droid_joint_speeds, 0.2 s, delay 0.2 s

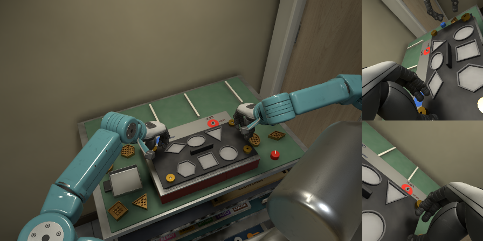R joints 119 30 -89 119 68 -93 93, 510 -80 978, 1 1 -100, 100 -8 1, 34, tips 15 22 124, 24 71 125, 6 71 125. L joints 128 55 -105 103 110 -55 -9, 548 198 978, 0 0 -100, -59 81 0, 34, tips 15 -22 124, 24 -71 125, 7 -71 126. Torso joints 188. Base. Camera 14 309 1683, 64 -23 -73, -37 -93 -3

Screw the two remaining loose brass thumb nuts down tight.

[-0.15, 0.24, 0.03, 0.30, -0.08, 0.36, -0.46, 0.65, 0.000, 0.000, 0.000, 0.000, 0.000, 0.000, 0.000, 0.000, 0.000, 0.09, -0.13, -0.30, 0.01, -0.49, 0.22, 0.89, 0.64, 0.000, 0.000, 0.000, 0.000, 0.000, 0.000, 0.000, 0.000, 0.000, -0.001, 0.000, 0.000, 0.00]
